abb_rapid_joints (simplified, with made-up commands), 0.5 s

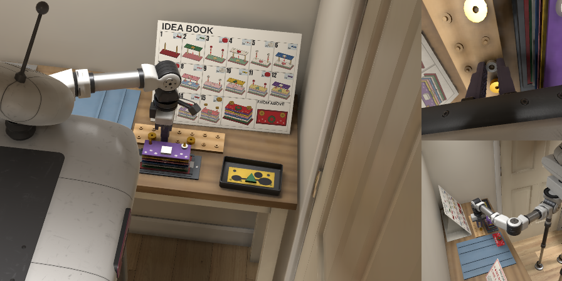R joints -25 93 91 96 87 89 20, 731 -205 27, 0 0 -100, -100 1 0, 17. Torso joints 556. Base. Camera -738 -356 1434, 72 1 -69, 8 -99 7
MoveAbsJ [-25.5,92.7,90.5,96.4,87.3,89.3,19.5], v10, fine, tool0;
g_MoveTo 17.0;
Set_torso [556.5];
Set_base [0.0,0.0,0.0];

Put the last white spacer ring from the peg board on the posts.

MoveAbsJ [-26.5,95.8,87.3,97.9,83.8,92.0,18.7], v80, fine, tool0;
g_MoveTo 10.1;
Set_base [-0.1,0.1,0.0];
